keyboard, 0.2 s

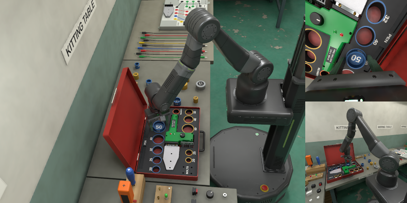R -74 1151 938, 0 100 0, -92 0 -39, 69. Base. Camera 1191, -7 72 69, 100 9 0

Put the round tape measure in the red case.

> r14 w2
